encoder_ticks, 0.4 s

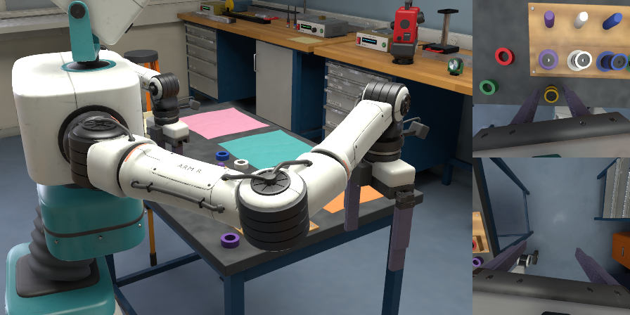R joints 86 58 -73 92 -92 104 -147, 485 -355 115, 0 0 -100, 0 -100 0, 128. L joints 72 76 -83 144 -100 88 89, 272 267 9, 0 0 -100, 36 -93 0, 61. Torso joints 354. Base. Camera -26 -1048 628, 32 86 -39, 93 -35 -2
3028,2713,1215,3091,1005,3226,372,128,2872,2911,1105,3683,906,3046,3062,61,354,0,0,2048

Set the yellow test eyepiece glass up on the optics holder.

3028,2713,1215,3091,1005,3226,372,128,2872,2911,1105,3684,904,3045,3063,55,354,0,0,2048
